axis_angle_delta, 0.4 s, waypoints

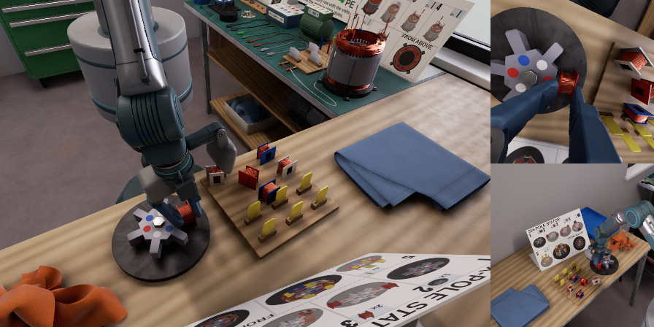R 629 42 861, -4 14 -99, -20 97 15, 25. Camera 994 7 1358, -65 26 -71, 34 94 3

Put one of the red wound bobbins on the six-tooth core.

position: 0.1 -0.7 0.1; rotation: -1.00 -0.04 0.02 0.1; gripper: 1.9
